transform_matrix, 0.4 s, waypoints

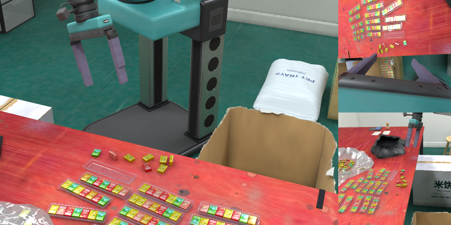R 547 492 203, 0 38 -92, 19 -91 -37, 128. Camera 1185 1453 833, -57 -62 -54, -75 66 2
matrix: 0.981 0.194 0.005 0.547 0.177 -0.907 0.383 0.492 0.078 -0.375 -0.924 0.203; gripper: 0.128

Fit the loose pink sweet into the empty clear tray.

matrix: 0.837 0.547 -0.009 0.566 0.510 -0.774 0.375 0.517 0.198 -0.319 -0.927 0.177; gripper: 0.088
